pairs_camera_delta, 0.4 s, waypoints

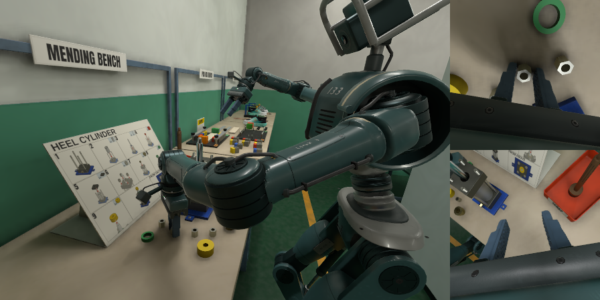R 7 -164 933, -58 81 -9, -52 -28 81, 49. L -148 230 631, -5 96 29, -47 -28 83, 26. Base. Camera 430, 5 -95 -30

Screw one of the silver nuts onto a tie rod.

L: grip=-26 | base forward=+0 left=+0 turn_left=+0.0
